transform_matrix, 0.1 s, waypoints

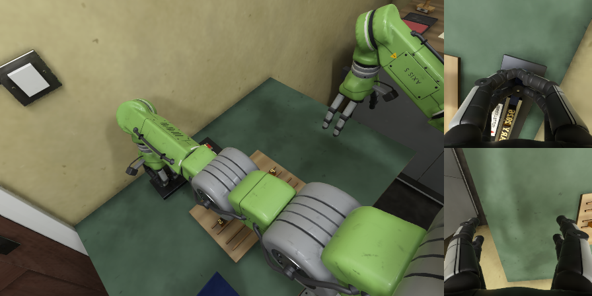R 421 -183 130, 0 0 -100, 0 100 0, 126, tips 18 -74 147, 18 74 147, -18 74 147, -18 -74 147. L 659 336 43, -5 11 -99, 94 34 0, 0, tips 19 2 145, 18 -7 146, -18 -16 146, -18 17 146. Base. Camera 160 336 703, 56 -25 -79, -57 -81 -16
right matrix: -1.000 0.000 -0.002 0.421 0.000 1.000 0.000 -0.183 0.002 0.000 -1.000 0.130; gripper: 0.126; thumb: 0.018 -0.074 0.147; index: 0.018 0.074 0.147; middle: -0.018 0.074 0.147; ring: -0.018 -0.074 0.147
left matrix: -0.338 0.940 -0.046 0.659 0.933 0.341 0.112 0.336 0.121 -0.005 -0.993 0.043; gripper: 0.000; thumb: 0.019 0.002 0.145; index: 0.018 -0.007 0.146; middle: -0.018 -0.016 0.146; ring: -0.018 0.017 0.146
base: 0.000 0.000 0.000

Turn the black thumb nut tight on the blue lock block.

right matrix: -1.000 0.000 -0.001 0.421 0.000 1.000 0.000 -0.184 0.001 0.000 -1.000 0.130
left matrix: -0.108 0.994 -0.015 0.663 0.988 0.109 0.113 0.337 0.114 -0.003 -0.993 0.044; gripper: 0.001; thumb: 0.019 -0.023 0.128; index: 0.018 0.030 0.120; middle: -0.018 0.023 0.122; ring: -0.018 -0.022 0.123
base: 0.000 0.000 -0.001
